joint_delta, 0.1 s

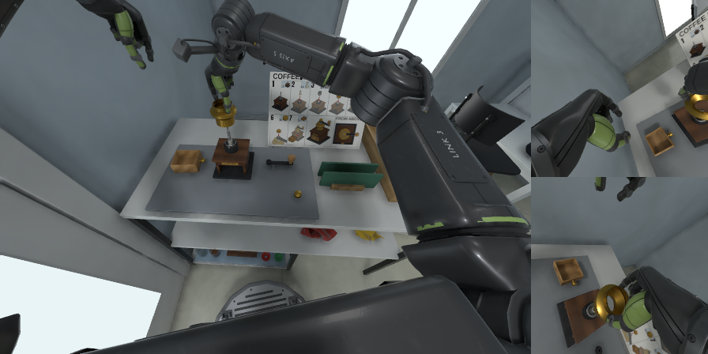R joints 101 12 -83 69 -104 71 -145, 608 26 285, 1 0 -100, 91 42 1, 35, tips 15 13 124, 15 81 126, 6 45 62, -10 42 56, -22 42 51. L joints 110 26 -78 54 -99 82 -162, 652 193 396, -1 0 -100, -98 18 1, 19, tips 15 -23 124, 15 -71 125, 6 -44 74, -10 -40 66, -21 -39 60. Torso joints 357. Base. Camera 99 -12 559, 61 -11 -78, -18 -98 0

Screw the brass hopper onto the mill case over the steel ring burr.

R501501501501501501499485t501517498i501483498m500500500r500499501l501499500 L500500500501500500500499t500500500i500500500m500500500r500500499l500500500 B500500500
